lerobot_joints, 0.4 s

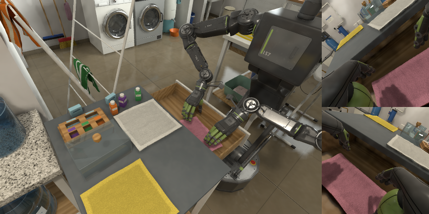R joints 50 58 -99 122 -2 -48 98, 384 -150 792, 9 24 -97, 98 14 12, 96, tips 15 -10 124, 21 104 125, 4 104 125, -12 105 122, -28 103 103. L joints 39 26 -84 112 -6 -77 82, 412 10 794, 19 -7 -98, -97 13 -20, 96, tips 15 11 124, 21 -104 125, 4 -104 126, -12 -105 122, -28 -100 105. Torso joints 449. Base. Camera 982 231 1495, -48 -53 -70, -78 62 6
{"right_j1.pos": 50.5, "right_j2.pos": 58.1, "right_j3.pos": -98.8, "right_j4.pos": 122.3, "right_j5.pos": -2.2, "right_j6.pos": -48.2, "right_j7.pos": 97.6, "right_grip.pos": 100, "right_thumb_x.pos": 14.8, "right_thumb_y.pos": -10.2, "right_thumb_z.pos": 123.6, "right_index_x.pos": 21.1, "right_index_y.pos": 104.1, "right_index_z.pos": 124.7, "right_middle_x.pos": 3.8, "right_middle_y.pos": 104.1, "right_middle_z.pos": 125.1, "right_ring_x.pos": -12.2, "right_ring_y.pos": 105.3, "right_ring_z.pos": 122.0, "right_little_x.pos": -28.5, "right_little_y.pos": 102.6, "right_little_z.pos": 103.2, "left_j1.pos": 38.7, "left_j2.pos": 26.2, "left_j3.pos": -84.2, "left_j4.pos": 111.6, "left_j5.pos": -6.4, "left_j6.pos": -77.1, "left_j7.pos": 82.1, "left_grip.pos": 100, "left_thumb_x.pos": 14.9, "left_thumb_y.pos": 10.6, "left_thumb_z.pos": 123.5, "left_index_x.pos": 20.9, "left_index_y.pos": -104.1, "left_index_z.pos": 124.8, "left_middle_x.pos": 4.1, "left_middle_y.pos": -103.8, "left_middle_z.pos": 125.7, "left_ring_x.pos": -12.2, "left_ring_y.pos": -104.7, "left_ring_z.pos": 121.8, "left_little_x.pos": -27.5, "left_little_y.pos": -99.9, "left_little_z.pos": 104.6, "t1.pos": 448.5, "forward.pos": 0.0, "left.pos": 0.0, "turn_left.pos": 0.0}

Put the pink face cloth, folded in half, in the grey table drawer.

{"right_j1.pos": 51.9, "right_j2.pos": 59.1, "right_j3.pos": -98.5, "right_j4.pos": 124.2, "right_j5.pos": 0.0, "right_j6.pos": -49.0, "right_j7.pos": 96.3, "right_grip.pos": 100, "right_thumb_x.pos": 14.9, "right_thumb_y.pos": -10.3, "right_thumb_z.pos": 123.9, "right_index_x.pos": 21.1, "right_index_y.pos": 104.2, "right_index_z.pos": 124.7, "right_middle_x.pos": 3.9, "right_middle_y.pos": 104.3, "right_middle_z.pos": 125.1, "right_ring_x.pos": -12.3, "right_ring_y.pos": 105.3, "right_ring_z.pos": 122.0, "right_little_x.pos": -28.4, "right_little_y.pos": 102.8, "right_little_z.pos": 103.1, "left_j1.pos": 40.5, "left_j2.pos": 26.5, "left_j3.pos": -84.6, "left_j4.pos": 113.4, "left_j5.pos": -4.8, "left_j6.pos": -78.8, "left_j7.pos": 82.1, "left_grip.pos": 100, "left_thumb_x.pos": 15.5, "left_thumb_y.pos": 9.7, "left_thumb_z.pos": 123.8, "left_index_x.pos": 20.8, "left_index_y.pos": -104.1, "left_index_z.pos": 124.9, "left_middle_x.pos": 4.2, "left_middle_y.pos": -103.3, "left_middle_z.pos": 125.6, "left_ring_x.pos": -12.1, "left_ring_y.pos": -104.9, "left_ring_z.pos": 121.7, "left_little_x.pos": -28.3, "left_little_y.pos": -103.1, "left_little_z.pos": 102.5, "t1.pos": 448.0, "forward.pos": -0.1, "left.pos": 0.0, "turn_left.pos": 0.0}
